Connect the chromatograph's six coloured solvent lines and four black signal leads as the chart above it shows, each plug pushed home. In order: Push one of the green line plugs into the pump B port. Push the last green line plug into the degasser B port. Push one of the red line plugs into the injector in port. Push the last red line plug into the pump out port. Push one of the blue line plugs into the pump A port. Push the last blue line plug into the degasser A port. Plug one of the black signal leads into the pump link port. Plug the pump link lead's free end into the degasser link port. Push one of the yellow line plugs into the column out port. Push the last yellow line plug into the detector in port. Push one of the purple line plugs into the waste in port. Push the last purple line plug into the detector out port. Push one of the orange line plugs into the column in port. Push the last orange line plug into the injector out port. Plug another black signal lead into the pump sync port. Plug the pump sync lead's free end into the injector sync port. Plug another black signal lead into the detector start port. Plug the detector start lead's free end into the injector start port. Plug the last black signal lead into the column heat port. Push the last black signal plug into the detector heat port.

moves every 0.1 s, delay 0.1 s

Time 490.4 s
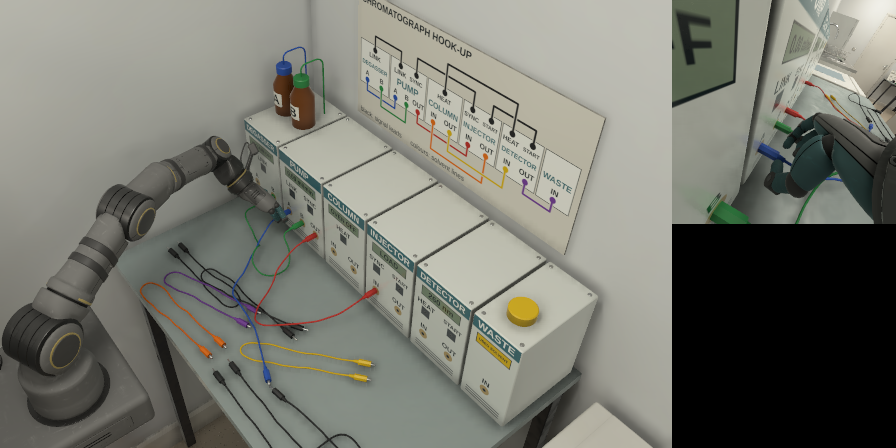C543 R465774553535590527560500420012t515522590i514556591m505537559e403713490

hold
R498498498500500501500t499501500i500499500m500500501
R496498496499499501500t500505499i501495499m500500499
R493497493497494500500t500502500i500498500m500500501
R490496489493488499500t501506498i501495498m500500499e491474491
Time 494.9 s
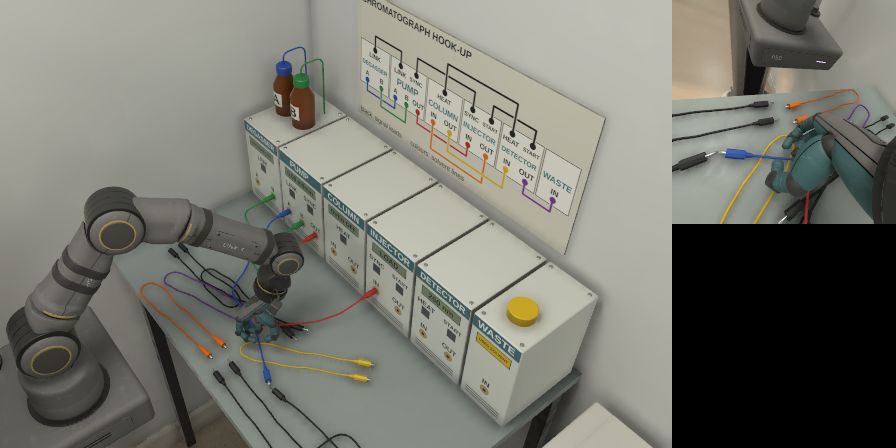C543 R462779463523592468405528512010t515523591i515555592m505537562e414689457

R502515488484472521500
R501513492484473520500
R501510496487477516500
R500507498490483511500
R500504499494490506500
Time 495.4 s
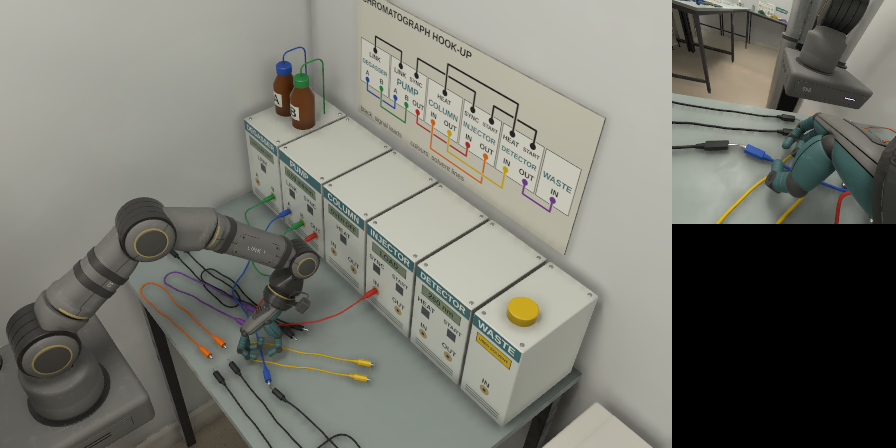C543 R462784459514589457403503477010t515523591i515555592m505537562e420700464

hold
hold
hold
hold
R501501496
R502503492500499500500
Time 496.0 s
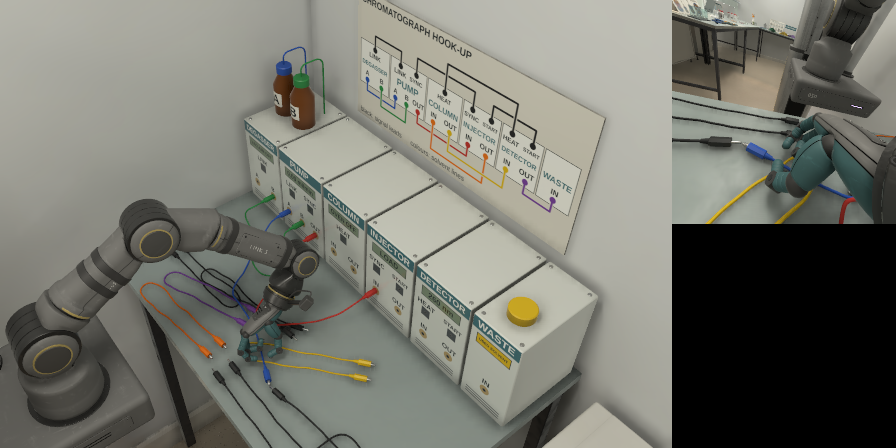C543 R462785459513588455404500473010t515523591i515555592m505537562e421701465

R504506488
R504509486500498501500
R505510486
R504511487
R503509490500499500500
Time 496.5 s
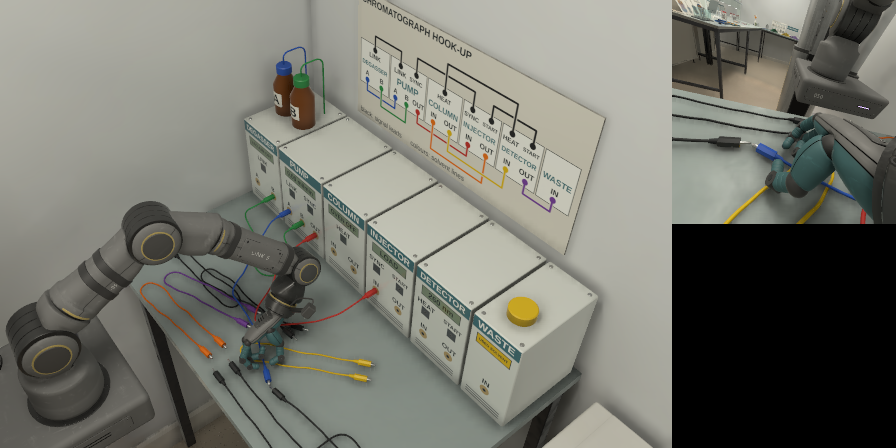C543 R464787454513588455404500471010t515523591i515555592m505537562e422703464

R502507493
R502504496501499500500
hold
hold
hold
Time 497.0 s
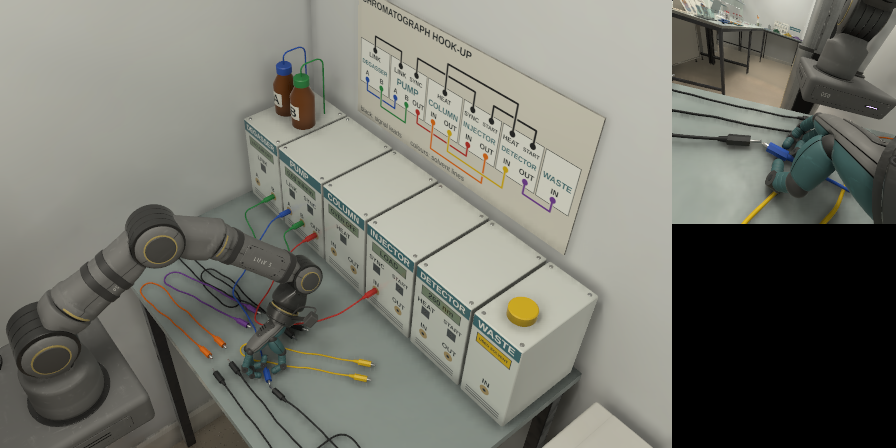C543 R465789452514589456405500470010t515524590i515555592m505537562e423703463

hold
Ri499500500
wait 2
Rt500503500i500497500
Rt500505500i501495500
hold
Ri501495500
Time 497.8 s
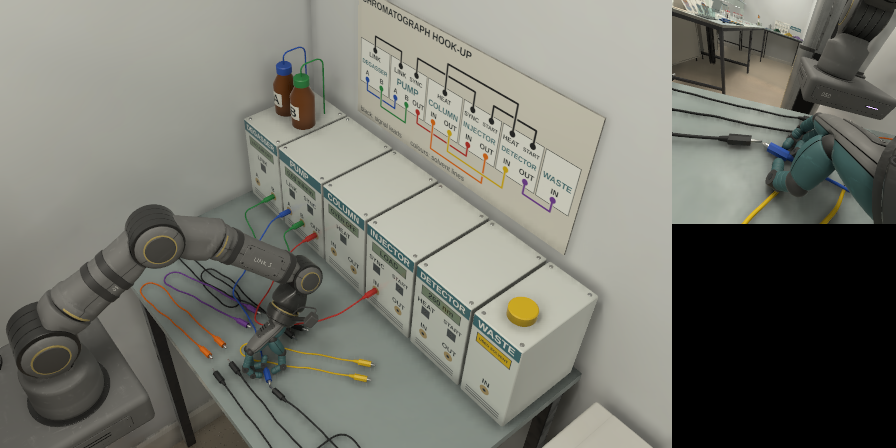C543 R465789452514589456405500470006t515526590i515552592m505537562e423703463

Rt499500500i500495500
Rt500499499i500498499
Rt500502498i500497498m500500498
Rt500505497i501495496m500500497
R500499500t500503499i500498499
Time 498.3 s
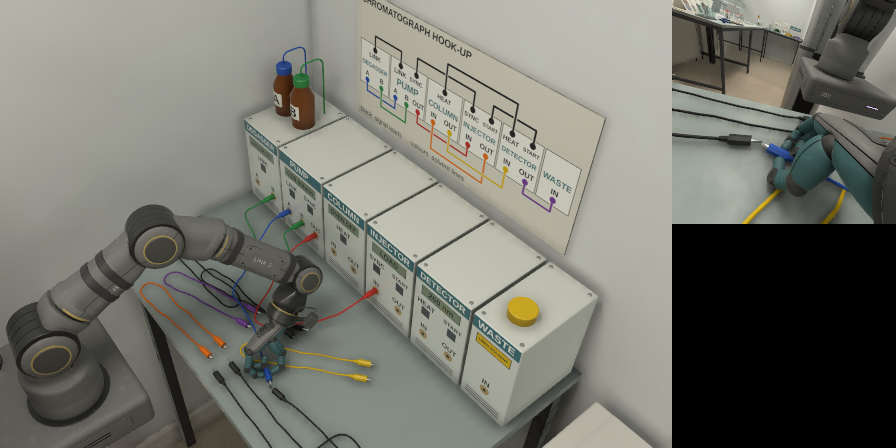C543 R465790452514589456405500470004t515527590i515549591m505537561e423703463

R500496500t500504499i500496499m500500497
R500492500t500503500i500497500
R500486500t500502500i500498500m500500497
R500482500i500498499
R500478500m500500498
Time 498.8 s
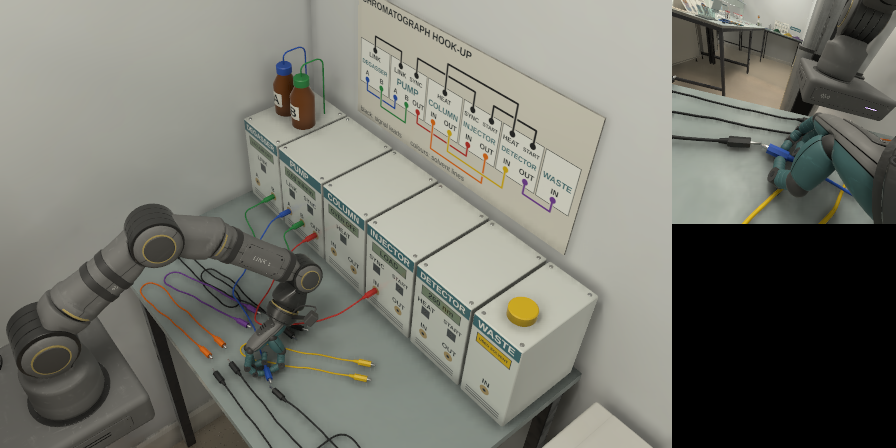C543 R465787452514589456405500470003t515527590i515549592m506537557e422701463

R500478500t501504499i501496498
R500483499
hold
R500496499499500500500
hold
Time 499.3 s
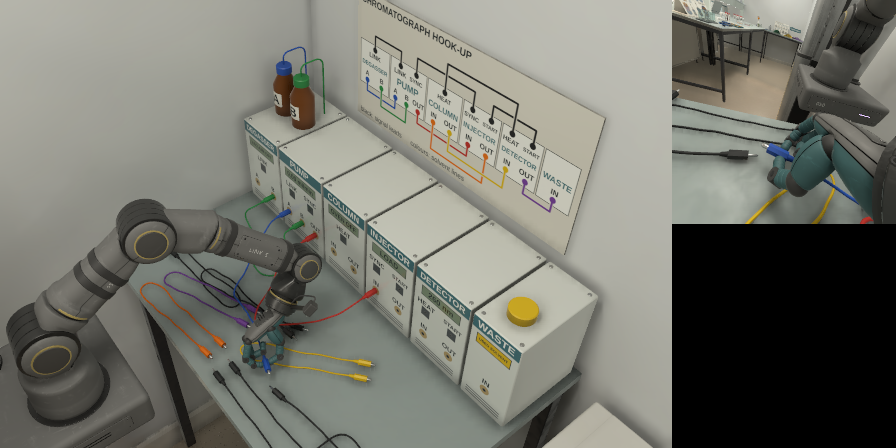C543 R465781452514589456405500470003t515528590i516549592m506537556e420698462

hold
R500500501500501500500
R500499503503506498500t501505498i501494498
R500497507506512495500t501506497i501494497m500501498
R499495512510520491500t501507497i501493497
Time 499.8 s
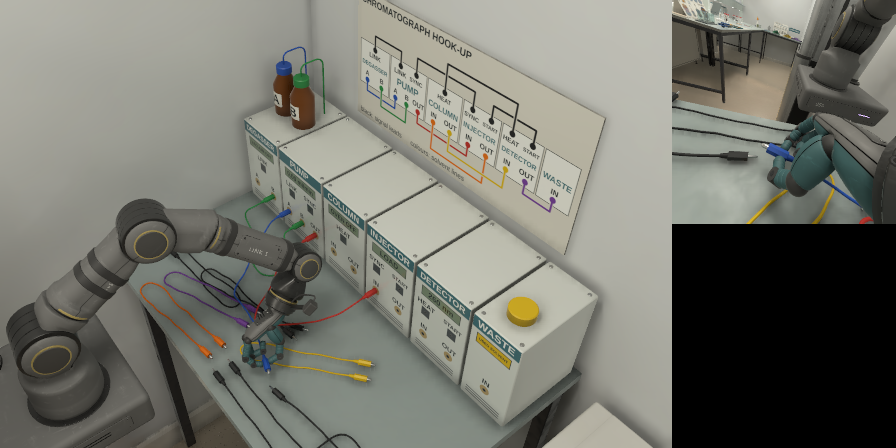C543 R464781453514589456404501472003t515528590i516548592m506537556e420698461

R497493518513526489500
R495492526516530488500m500500499
R493491532517532489500i501493496m500500499
R492491537517533490500t501509496i502492495
R491492539516534493500t501510496i502490495
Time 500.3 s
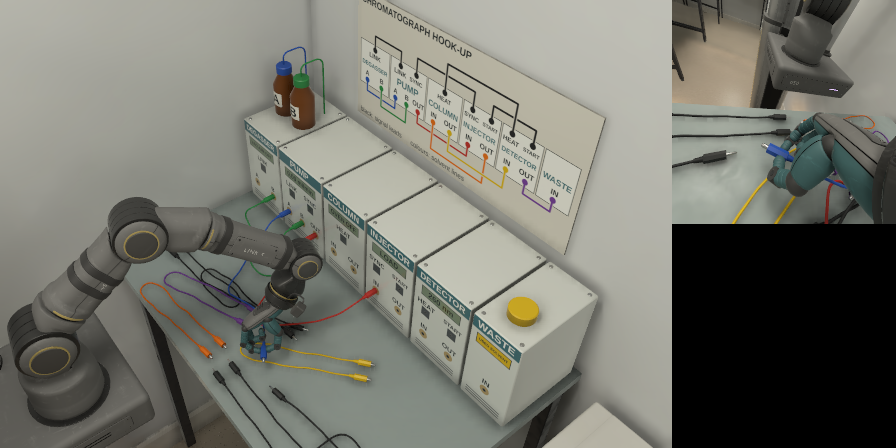C543 R463778462513594468402517509003t515528590i515548592m506538553e417692456

R491493539515535496500t501511495i502489494
R491493539514535498500t501512494i501488493
R491494539513536501500t502514493i502487491
R491494539513536503500
R491495540512536506500i501487492
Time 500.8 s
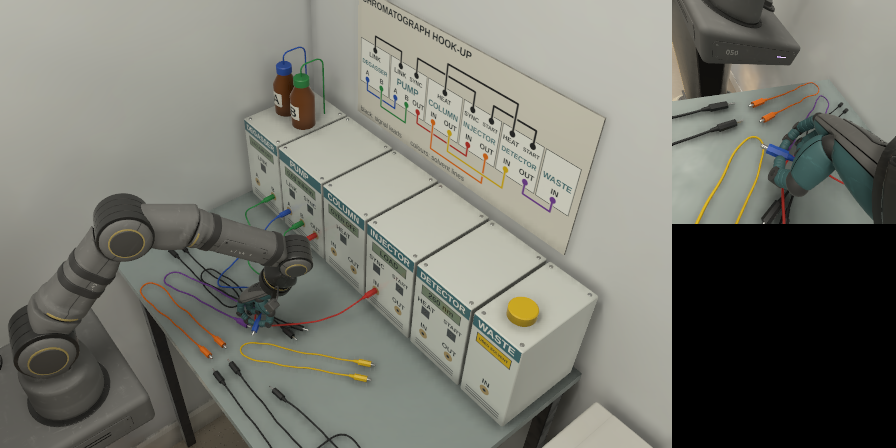C543 R459776477506598481417515554002t515528590i516548592m506538553e414688453

R491496540512536507500
R490496539511536510500
R490497538510536511500
R490497538509536513500
R490498539508535515500e495497503
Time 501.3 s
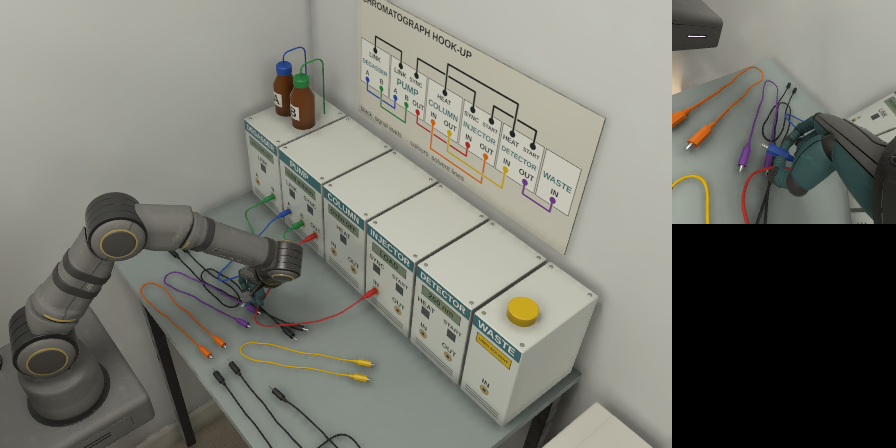C543 R454774493489599496451498587002t515528590i516548592m506538553e413686451

R490498539507535517500
R489498539506534518500
R489498538506534519500
R489499538505533519500
R489499538504533520500
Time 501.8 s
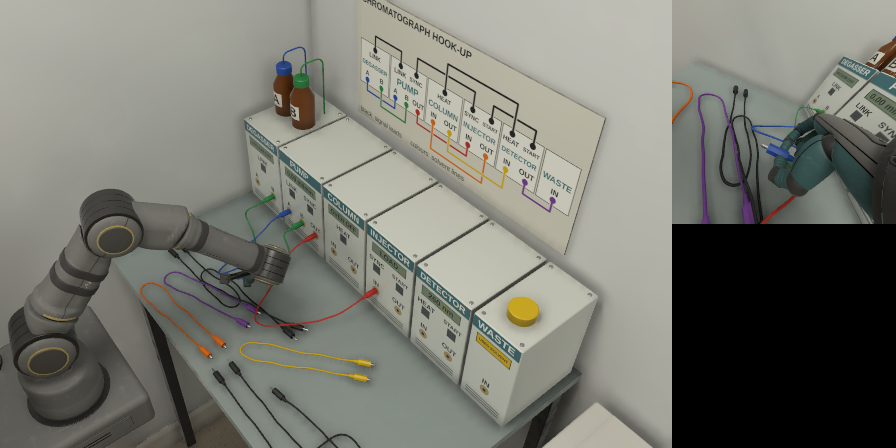C543 R449773508469594514497485599002t515528590i516548592m506538553e411685453

R489499538503532521500
R489499538502532521500
R489499538502532521500
R489500538501532521500
R489500538501532522500
